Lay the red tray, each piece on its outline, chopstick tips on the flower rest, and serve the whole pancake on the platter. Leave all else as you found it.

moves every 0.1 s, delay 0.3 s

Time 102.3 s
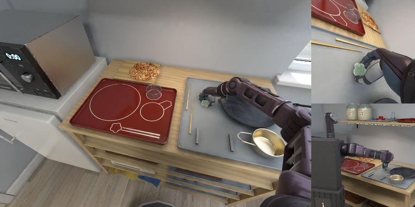C548 R569634372500600500439500579036t512514604i518563605m503561605r490556602l477558592e596573292 E490548

R499473499
R499476499
R499480499
R499485499
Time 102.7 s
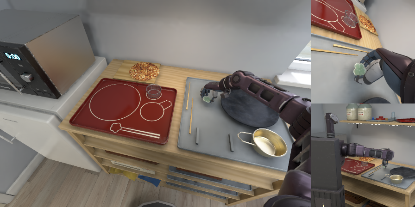C548 R569625372500600500439500579036t512514604i518563605m503561605r490556602l477558592e598568291 E490548

R499491499
hold
hold
hold
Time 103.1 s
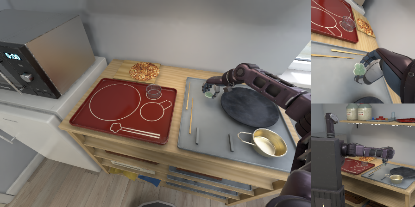C548 R569618372500600500439500579036t512514604i518563605m503561605r490556602l477558592e600565291 E490548

R488498496500499500500
R475496491
R462493487
R454492484
R448492483500499500500e495496507
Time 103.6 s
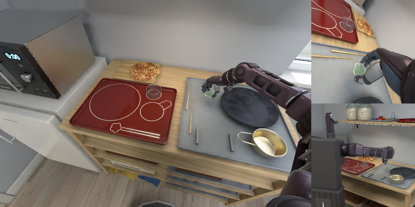C548 R567618371500600500438500579036t512514604i518563605m503561605r490556602l477558592e600565291 E490548

R446493482
R445494482
R445496482500499500500t502506500m500498499
R446497482
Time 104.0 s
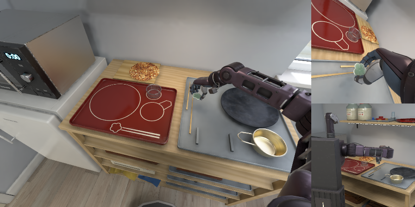C548 R547614365500600500438500578036t512514604i518563605m503561605r490556602l477558592e598563293 E490548

R446498482
R445498481
R445499481500499501500t499507499e472505520
R445500482
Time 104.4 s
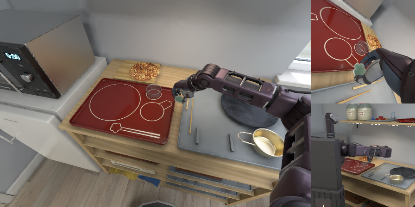C548 R527613358500600500437500577036t513513605i518563605m503561605r490556602l477558592e593565298 E490548

R446501482500499500500
R446501481
R446502481500499500500
R446504481
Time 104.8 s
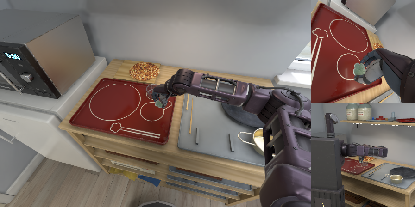C548 R505613351500600500436500577036t513514605i518563605m503561605r490556602l477558592e582568306 E490548

R447505482500499500500e453506512
R446506482
R448508483
R457515485500499500500
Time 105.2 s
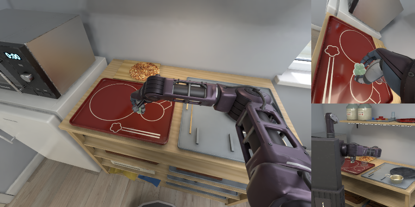C548 R483614344500600500435500576036t513514605i518563605m503561605r490556602l477558592e565572313 E490548

R469520489
R482527493
R493531496
R499530498
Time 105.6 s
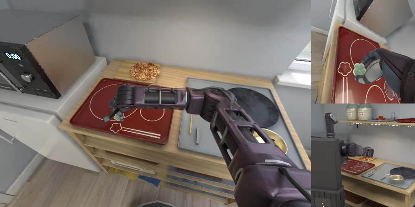C548 R462618337500600500435501576036t513514605i518563605m503561605r490556602l477558592e546576315 E490548

R500524499e499511495
R500514499e499504498
hold
hold
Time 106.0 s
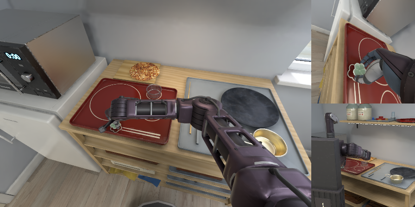C548 R458630335500600500434501575036t513514605i518563605m503561605r490556602l477558592e541583312 E490548

hold
hold
hold
R500499500
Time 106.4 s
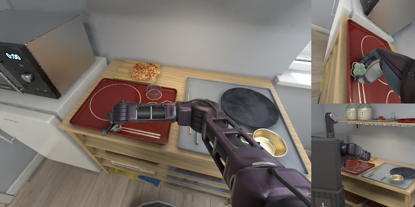C548 R458634335500600500434500575036t513514605i518563605m503561605r490556602l477558592e541584312 E490548

hold
hold
hold
Rt500503500i500498500m500499500
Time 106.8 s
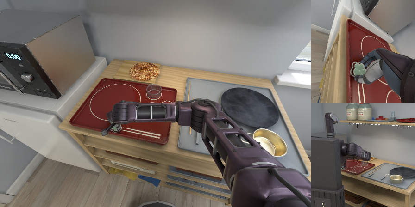C548 R458634336500600500434500575036t513514605i518563605m503561605r490556602l477558592e541584312 E490548

R499500499t500499500i500499500m500499500
Rt500498500i500502500m500502500r500502500l500502500
Rt500496500i500504500m500505500r500505500l500505500
Rt500495500i500507500m500508500r500511500l500512500
Rt500497500i500504500r500511500
Rr500509500l500508500
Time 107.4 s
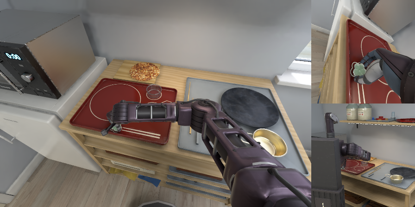C548 R458634336500600500434500575039t513512605i518564605m503562605r490557602l477559592e541584312 E490548

Rt500501500
R500494499
R500485499
R500476499
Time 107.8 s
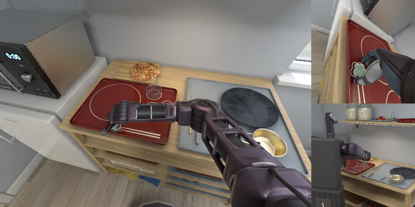C548 R458634336500600500434500575048t513509605i518569605m503569605r490569602l477571592e541584312 E490548

R499470499
R499469500
R499475499
R499484499
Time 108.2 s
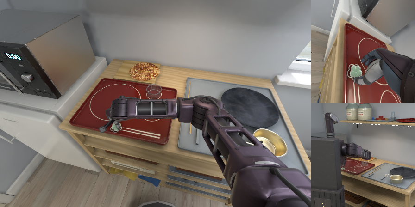C548 R458625336500600500434500575047t513509605i518569605m503569605r490570602l477572592e541580313 E490548

R499492499
hold
hold
hold
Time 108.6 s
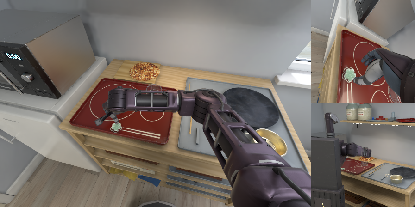C548 R458618336500600500434500575047t513509605i518569605m503569605r490570602l477572592e541576315 E490548

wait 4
B499498500
B498492500
R500500498 B496482500
B493473500
B491464500
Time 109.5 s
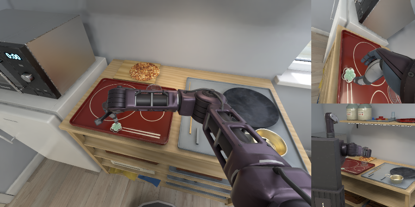C548 R458618336500600500434500575047t513509605i518569605m503569605r490570602l477572592e542576315 E490548

B489456500
B487450501
B486445501
B485440500
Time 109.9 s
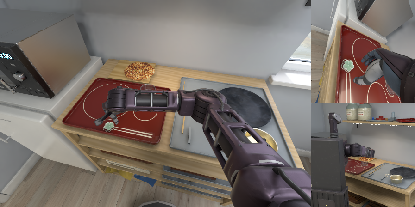C548 R458618335500600500434500575047t513509605i518569605m503569605r490570602l477572592e542576315 E490548

B484437500
B483436500
B483435501
B484436501
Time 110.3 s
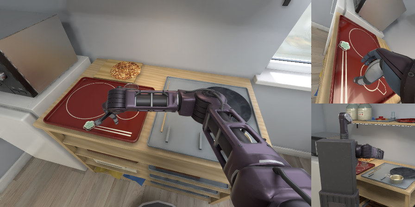C548 R458618335500600500434500575047t513509605i518569605m503569605r490570602l477572592e542576315 E490548

B485438500
B485442500
B486447500
B488453500
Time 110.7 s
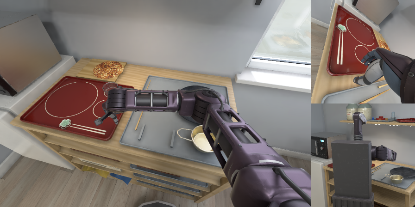C548 R458618336500600500434500575047t513509605i518569605m503569605r490570602l477572592e541576315 E490548

B490460500
R499500500 B492468501
B494477500
B496486500
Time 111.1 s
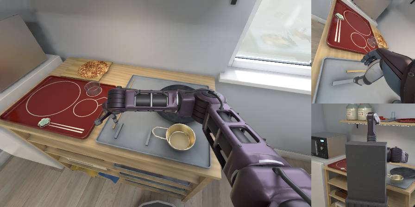C548 R457618336500600500434500575047t513509605i518569605m503569605r490570602l477572592e540576315 E490548

hold
hold
hold
hold
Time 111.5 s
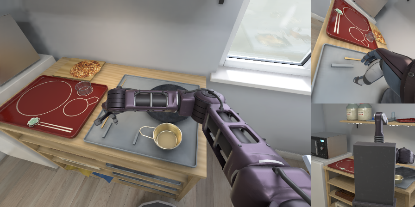C548 R457618336500600500434500575047t513509605i518569605m503569605r490570602l477572592e540576315 E490548

hold
hold
hold
R500500499t500501500i499499500m501499500r500499500
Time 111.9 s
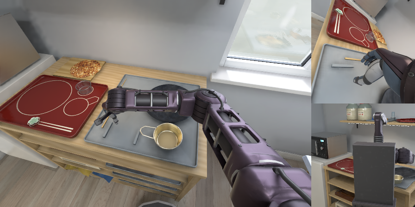C548 R458618336500600500434500575047t513509605i518569605m503569605r490570602l477572592e542576315 E490548

R508499497501496500500t500505500i499495500m501495500r500495500l500496500
R517497495501492501500
R526496492502488501500i500495500m500495500r500495500
R533496491502485502500t500504500i500495500m500495500r500495500l500497500
